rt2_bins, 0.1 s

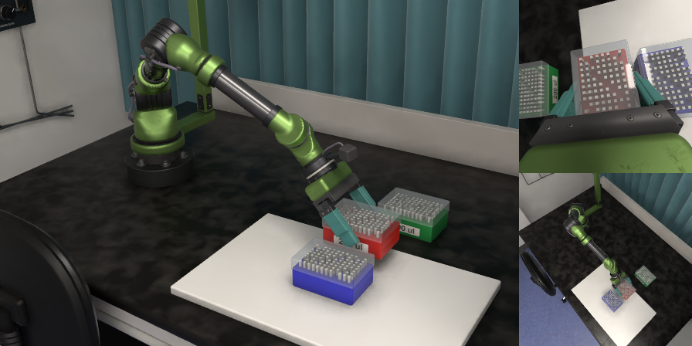R 623 -98 80, 66 3 -75, 3 -100 0, 88. Camera 1152 -1085 729, -55 71 -43, 80 59 -4

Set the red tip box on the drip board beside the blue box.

0 128 128 128 128 128 128 52
